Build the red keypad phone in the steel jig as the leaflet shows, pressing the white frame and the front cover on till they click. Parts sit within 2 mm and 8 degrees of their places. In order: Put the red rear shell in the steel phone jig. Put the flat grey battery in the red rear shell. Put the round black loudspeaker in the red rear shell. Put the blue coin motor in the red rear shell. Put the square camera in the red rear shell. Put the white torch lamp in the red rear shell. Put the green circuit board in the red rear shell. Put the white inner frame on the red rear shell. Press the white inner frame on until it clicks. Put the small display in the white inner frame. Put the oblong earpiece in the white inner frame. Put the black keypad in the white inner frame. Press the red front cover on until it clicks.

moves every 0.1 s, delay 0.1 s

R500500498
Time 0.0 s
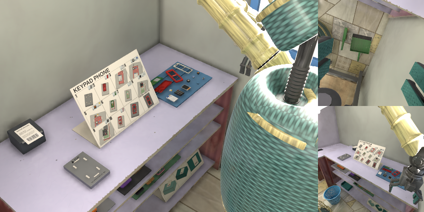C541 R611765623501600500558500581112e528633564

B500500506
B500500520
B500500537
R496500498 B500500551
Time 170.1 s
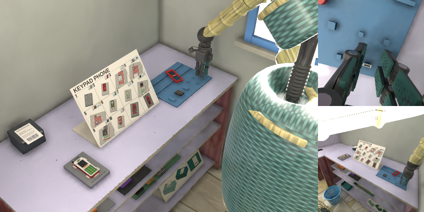C541 R560807672500600500563500577026e613656610

R498506498
R498507498
R497505498
R498503498
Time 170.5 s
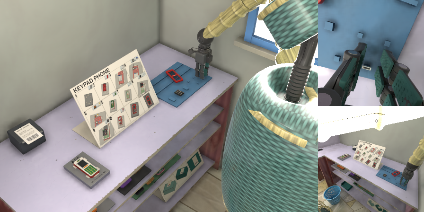C541 R560810672500600500563500577026e612657610

R498501497
hold
hold
hold
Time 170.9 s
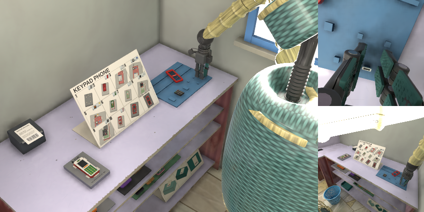C541 R560810672500600500563500577026e612657610

hold
R498500498
R496501497
hold
hold
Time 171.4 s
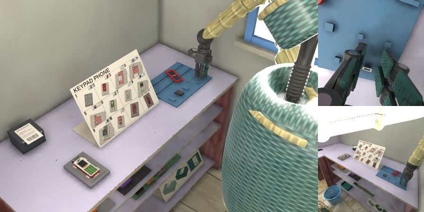C541 R559810671500600500563500577026e611657610

hold
hold
R498502498
R498504498
R498504498
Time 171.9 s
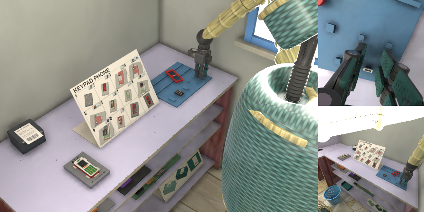C541 R559811671500600500563500577026e611658611

hold
hold
R499500498500500500487
hold
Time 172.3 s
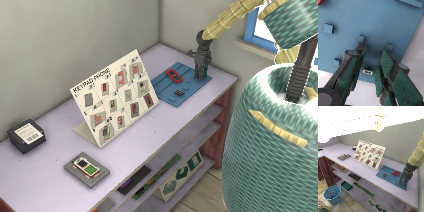C541 R559811672500600500563500577026e611658611

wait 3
R498500497500500500496
hold
hold
R498494498
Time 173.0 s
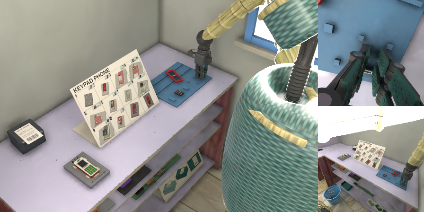C541 R559811671500600500563500577016e611658611

R497488497
R494482492e515508502
R489481486e511506502
R483487480e504506502
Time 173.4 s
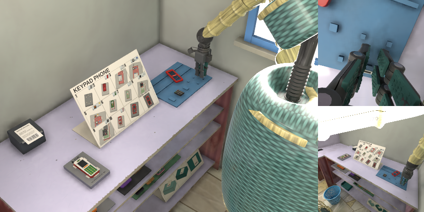C541 R558806670500600500564500577016e612653609

R478496474e496509503
R474501469e492509503
R471501465e489508503
R468500460e485505501
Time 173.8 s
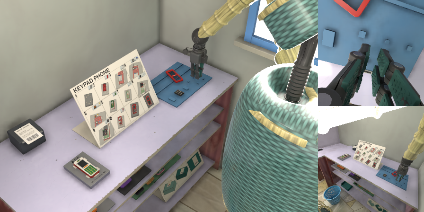C541 R549803659500600500564500577016e602647606

R466501457e483505500
R464500456e482505499
R464500456e481504498
R465500456e480504498
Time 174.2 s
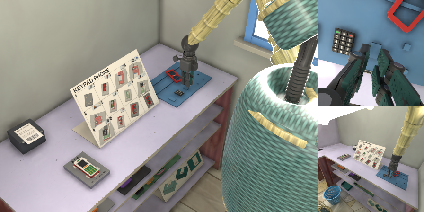C541 R535803641501600500564499577016e585641601

R465500456e479504497
R465501457e479504496
R465501456e479505495
R465500456e479503493
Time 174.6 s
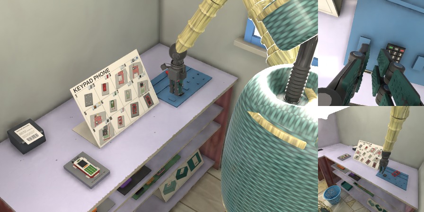C541 R520804622501600500564499577016e567638594

R465500456e479503492
R465499457500501500500e478504491
R465500456e479504491
R465500456
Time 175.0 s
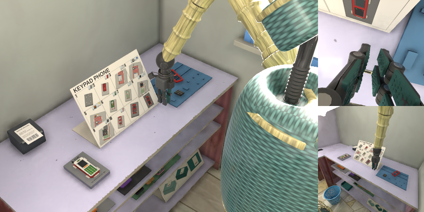C541 R504803604501600500564499577016e550636583

R466500457
R465500457
R466500457
R466500457
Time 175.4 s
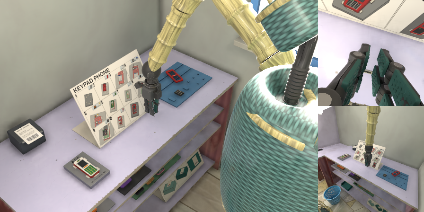C541 R489803585501600501564499577016e534635571

R466500457e483505487
R466500456e484505487
R466500457
R467500457
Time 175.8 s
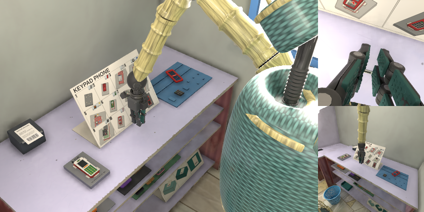C541 R474804566501600501564499576016e522636559

R467500456
R467499457
R467499458e485509485
R466499461
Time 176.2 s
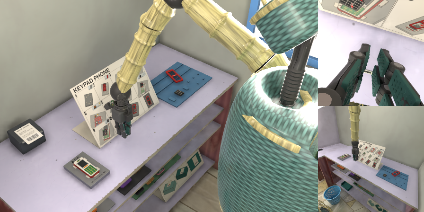C541 R458804548502600501564498577016e512638546

R467498463
R464497466
R460497467
R455499468e481528488
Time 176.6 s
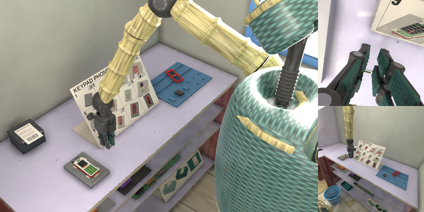C541 R441804533501600500564499577016e504642536

R453501472500500501500e482531491
R456501479e484531493
R463501485
R471500488
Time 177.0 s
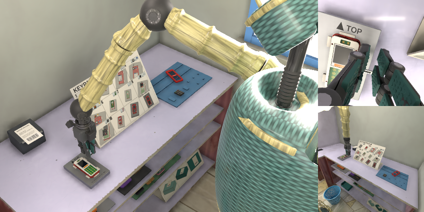C541 R422803522501600500564499577016e498651531

R478500491
R485503494
R490508495
R495508498
